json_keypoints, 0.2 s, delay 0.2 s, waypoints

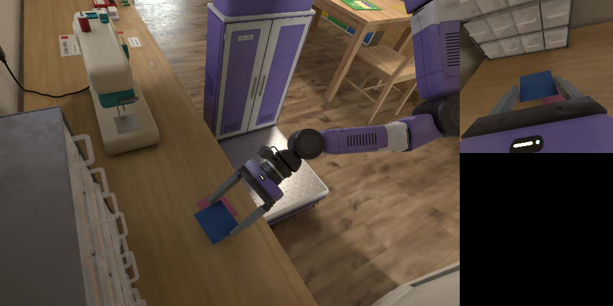R 526 -584 64, 12 -84 -53, -99 -14 0, 89. Camera 763 -759 625, -55 37 -75, 45 89 11
{"arm": {"points": [511.9, -483.4, 127.5, 580.3, -576.4, 63.8, 472.0, -591.7, 63.7]}}

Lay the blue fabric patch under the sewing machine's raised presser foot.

{"arm": {"points": [411.3, -478.2, 146.4, 480.4, -570.5, 83.9, 375.8, -587.8, 83.6]}}
